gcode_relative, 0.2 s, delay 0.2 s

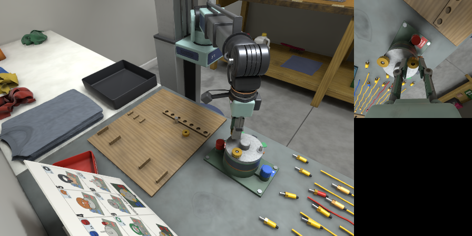R 577 -559 124, 0 0 -100, -61 79 0, 27. Camera 762 -977 581, -53 51 -68, 73 68 -6

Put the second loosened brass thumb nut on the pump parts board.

G91 G1 X0.0 Y0.0 Z0.0 A0.0 B0.0 C23.3 S18.1
